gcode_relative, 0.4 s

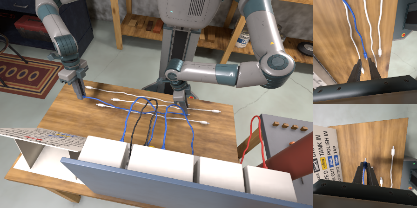R 515 -427 101, 14 2 -99, -97 20 -14, 13. L 460 79 61, 0 34 -94, -100 1 0, 26. Base. Camera 1005 -24 800, -59 -5 -80, -17 98 6

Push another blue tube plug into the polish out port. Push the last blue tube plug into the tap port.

T1 G91 G1 X0.0 Y0.0 Z0.0 A0.0 B0.0 C0.0 S0.0
T2 G91 G1 X-2.9 Y0.1 Z-37.5 A0.1 B0.1 C4.1 S26.0
